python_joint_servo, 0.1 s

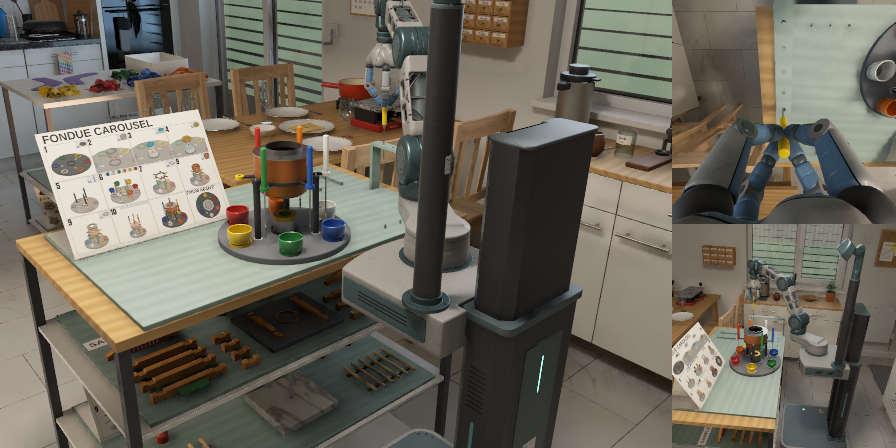R joints 36 -4 21 60 1 99 -77, 542 -307 285, 0 0 -100, 70 71 0, 7, tips 0 -14 156, 13 0 157, 0 13 157, -13 0 157. Torso joints 588. Base. Camera -762 990 673, 70 -60 -39, -65 -76 1
arm.servo_j([0.621, -0.078, 0.366, 1.049, 0.013, 1.725, -1.346])
arm.gripper.move(0.007)
arm.move_thumb(0.000, -0.014, 0.156)
arm.move_index(0.013, 0.000, 0.157)
arm.move_middle(0.000, 0.013, 0.157)
arm.move_ring(-0.013, 0.000, 0.157)
torso.move(0.588)
base.move(0.000, 0.000, 0.000)

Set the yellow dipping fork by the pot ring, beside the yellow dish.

arm.servo_j([0.618, -0.070, 0.395, 0.958, 0.005, 1.788, -1.342])
arm.gripper.move(0.000)
arm.move_thumb(0.000, 0.003, 0.147)
arm.move_index(-0.014, 0.000, 0.139)
arm.move_middle(0.000, -0.014, 0.139)
arm.move_ring(0.013, 0.000, 0.140)
